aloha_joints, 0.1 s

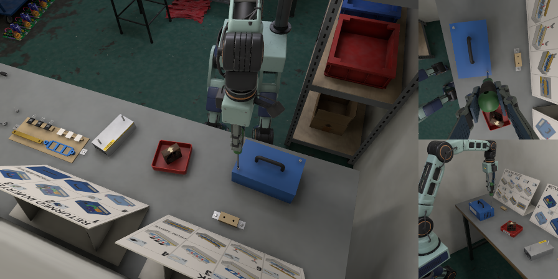R joints -2 28 2 72 -1 80 99, 580 35 252, 1 0 -100, 100 -9 1, 30. Torso joints 279. Base. Camera 976 63 875, -52 -14 -84, -18 98 -5
[-0.038, 0.485, 0.035, 1.252, -0.012, 1.397, 1.733, 0.22, 0.279, 0.000, 0.000, 0.000]

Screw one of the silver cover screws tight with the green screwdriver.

[0.017, 0.494, 0.121, 1.242, -0.051, 1.404, 1.271, 0.00, 0.279, 0.000, 0.000, 0.000]
